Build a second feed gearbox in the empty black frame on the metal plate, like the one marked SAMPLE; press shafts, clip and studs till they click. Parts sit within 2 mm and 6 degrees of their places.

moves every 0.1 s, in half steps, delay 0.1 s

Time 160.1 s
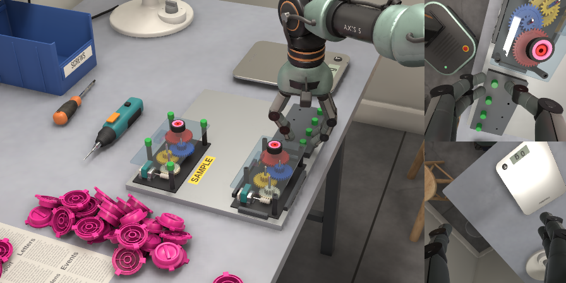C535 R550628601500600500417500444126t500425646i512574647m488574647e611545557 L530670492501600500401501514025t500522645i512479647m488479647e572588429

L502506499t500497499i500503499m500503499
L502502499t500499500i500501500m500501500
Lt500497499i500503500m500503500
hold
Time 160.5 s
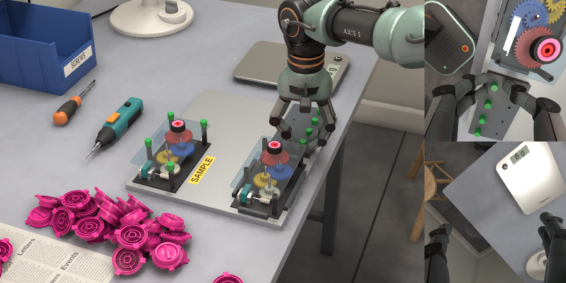C535 R550628601500600500417500444126t500425646i512574647m488574647e611545557 L530672492501600500401501514019t500519645i512483646m488482646e572588430

Lt500500501i500501500m500501500
Lt500499501i500502500m500502500
Lt500497501i500504501m500504501
Lt500495500
Lt500495500i500505500m500504500
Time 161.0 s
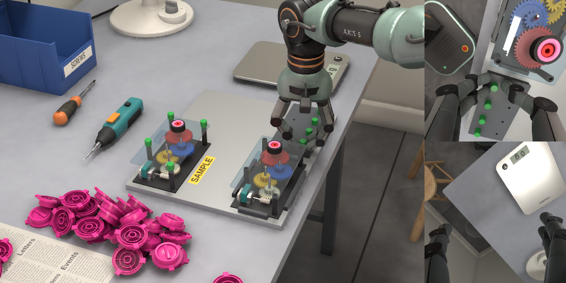C535 R550628601500600500417500444126t500425646i512574647m488574647e611545557 L530672492501600500401501514012t500516645i512486647m488486647e572588430

Lt500495500i500506500m500506500
Lt500495500i500506500m500506500
Lt500501500i500505500m500501500
Lt500497499i500501499m500503498
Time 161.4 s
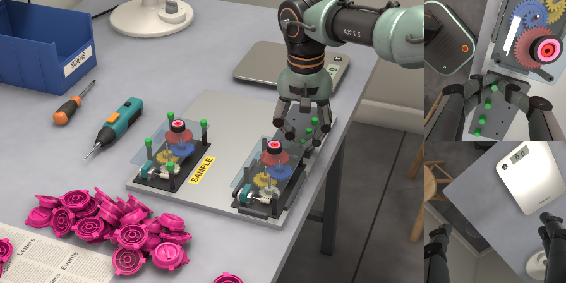C535 R550628601500600500417500444126t500425646i512574647m488574647e611545557 L530672492501600500401501514004t500512646i512493647m488489648e572588430

Lt500496498i500501499m500504498
Lt500494498i500501499m500505498
Lt500495498
L503494500
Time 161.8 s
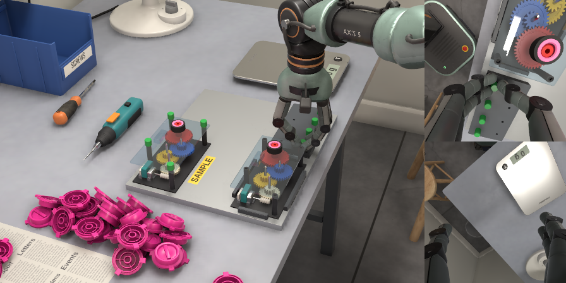C535 R550628601500600500417500444126t500425646i512574647m488574647e611545557 L530672492501600500401501514002t500511646i512494646m488489647e572588430

L503476500t500496499
L501456494
L494438475
L485434449500498500500
